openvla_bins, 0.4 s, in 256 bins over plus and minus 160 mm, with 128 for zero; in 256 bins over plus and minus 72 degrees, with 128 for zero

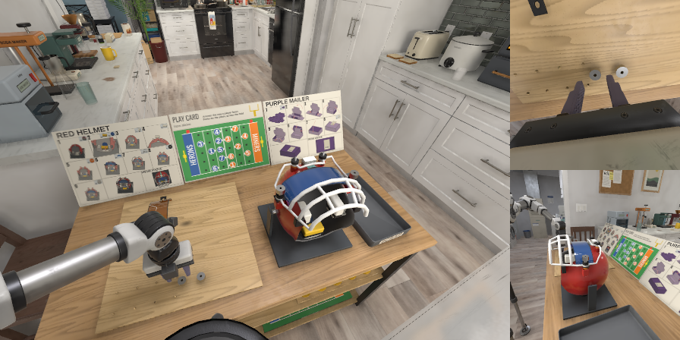R -217 293 607, -1 74 68, 95 -21 24, 41. Base. Head -25 43. Camera 705, 0 -73 -68

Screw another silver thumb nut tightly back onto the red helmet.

128 132 131 128 128 128 94 128 128 128 128 128
